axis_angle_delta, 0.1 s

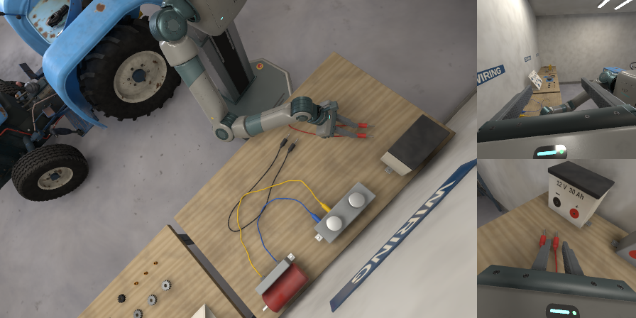R 749 -107 59, 65 33 -68, 45 -89 0, 30. L 545 89 572, -18 -98 -7, -98 17 10, 128. Base. Camera 837 -506 1181, -33 4 -94, 77 59 -24

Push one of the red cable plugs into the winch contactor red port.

right position: 1.0 0.4 -1.2
left position: 0.0 0.0 0.0
base: 0.0 0.0 0.0
